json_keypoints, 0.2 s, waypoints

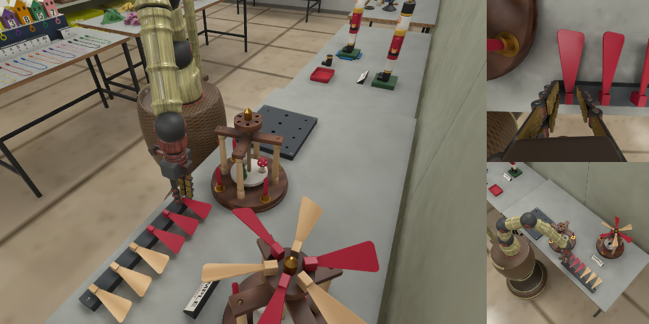R 322 -409 34, -7 -1 -100, 8 -100 0, 33. Base. Camera 814 -846 726, -38 65 -66, 87 48 -3
{"arm": {"points": [329.5, -408.1, 154.0, 319.5, -382.5, 34.2, 323.8, -435.4, 34.3]}, "base": [0.0, 0.0, 0.000]}

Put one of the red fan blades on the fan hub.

{"arm": {"points": [329.1, -408.1, 154.2, 320.7, -398.8, 34.4, 322.5, -418.8, 34.4]}, "base": [0.1, 0.2, 0.000]}
